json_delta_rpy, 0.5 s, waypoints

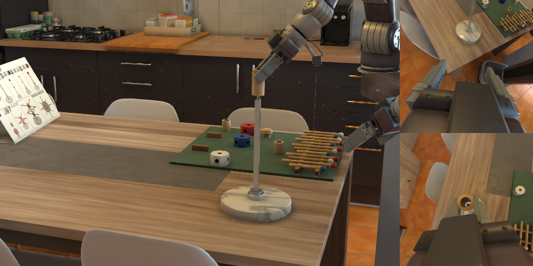R 550 -125 1125, 61 -29 -74, -43 -90 0, 33. L 515 260 1041, 8 -74 -67, -100 -9 -1, 94. Base. Camera 1432 1230 1445, -44 -85 -29, -89 46 -1

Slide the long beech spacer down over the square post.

{"right": {"position": {"x": 0.5, "y": 0.1, "z": -190.1}, "rotation": {"roll": 0.3, "pitch": 0.0, "yaw": 0.0}, "grip": 0.24}, "left": {"position": {"x": 0.1, "y": 0.1, "z": -0.1}, "rotation": {"roll": 0.1, "pitch": 0.0, "yaw": 0.0}}, "base": {"forward": 0.1, "left": 0.1, "turn_left": 0.0}}
